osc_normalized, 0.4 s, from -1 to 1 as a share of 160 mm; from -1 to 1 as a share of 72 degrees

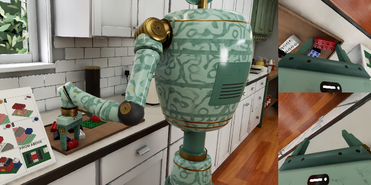R 436 -366 985, 0 0 -100, 0 100 0, 110. L 177 517 938, 0 0 -100, -64 77 0, 77. Base. Camera -778 763 1374, 84 -50 -22, -50 -86 4

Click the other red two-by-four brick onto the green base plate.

[0.000, 0.000, 0.000, 0.000, 0.000, 0.000, -1.00, 0.003, 0.000, -0.004, 0.000, 0.000, 0.000, 0.32, 0.000, 0.000, 0.000]
